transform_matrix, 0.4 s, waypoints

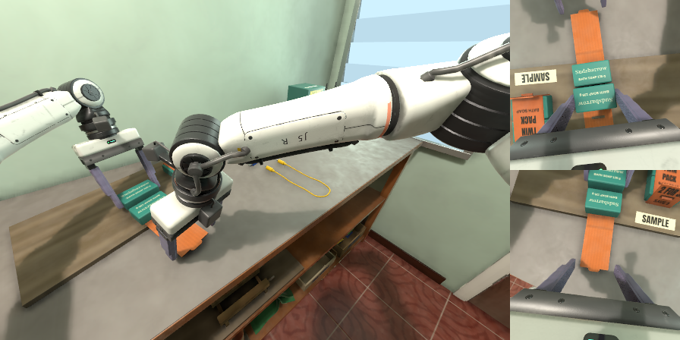R 413 131 44, 20 27 -94, 80 -60 0, 94. L 551 317 48, -16 -21 -96, -80 60 0, 92. Base. Camera 158 -2 390, 83 -2 -56, -2 -100 0
right matrix: 0.564 0.800 0.203 0.413 0.752 -0.600 0.273 0.131 0.340 -0.001 -0.941 0.044; gripper: 0.094
left matrix: -0.574 -0.803 -0.158 0.551 -0.775 0.596 -0.213 0.317 0.265 0.000 -0.964 0.048; gripper: 0.092
base: 0.000 0.000 0.000

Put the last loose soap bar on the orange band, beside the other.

right matrix: 0.561 0.801 0.210 0.413 0.754 -0.599 0.271 0.132 0.343 0.006 -0.939 0.020; gripper: 0.074
left matrix: -0.575 -0.804 -0.155 0.550 -0.774 0.595 -0.215 0.313 0.265 -0.004 -0.964 0.027; gripper: 0.088
